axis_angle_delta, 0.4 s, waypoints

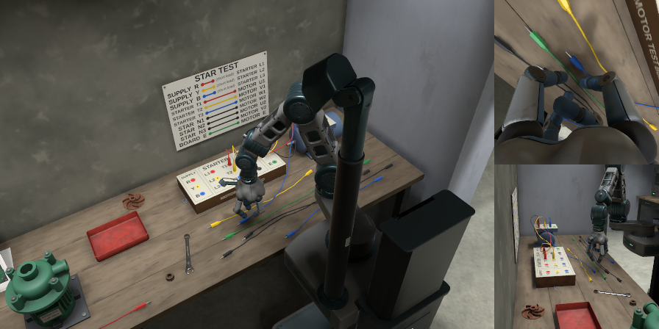R 411 163 833, 0 0 -100, 15 -99 0, 0, tips 0 -34 157, 20 0 157, 0 -23 98, -20 0 157. Base. Camera -532 624 2006, 67 -32 -67, -49 -87 -7

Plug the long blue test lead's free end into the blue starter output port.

position: 1.7 1.7 -3.0; rotation: 0.94 0.11 -0.32 3.7; thumb: 0.0 0.0 0.0; index: 0.0 0.0 0.0; middle: 0.0 -0.1 0.0; ring: 0.0 0.0 0.0
base: 0.0 0.0 0.0
